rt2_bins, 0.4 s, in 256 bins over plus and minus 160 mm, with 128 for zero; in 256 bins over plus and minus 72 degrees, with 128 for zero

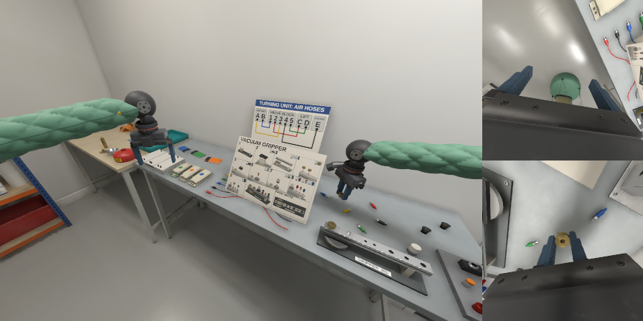R 605 -537 96, 0 0 -100, 100 -8 0, 27. L 743 217 259, 0 0 -100, 0 -100 0, 110. Base. Camera 151 -17 572, 86 -14 -50, -16 -99 0

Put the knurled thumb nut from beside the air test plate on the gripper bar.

0 83 153 134 128 128 196 254 128 128 128 128 128 128 0 128 128 128
